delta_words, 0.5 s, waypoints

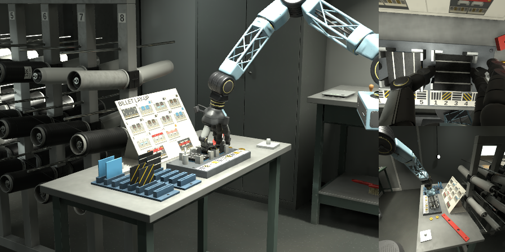R 83 593 2223, -17 98 12, 56 -1 83, 79, tips 0 -26 175, 30 107 170, 0 76 182, -30 107 170. Base. Camera 1509, 0 22 98, 100 0 0

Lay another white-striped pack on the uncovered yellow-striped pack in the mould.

R right 1 down 8 near 1 tipaway 0 close 14t500509497i500501499m500484503r500501500 B500500500
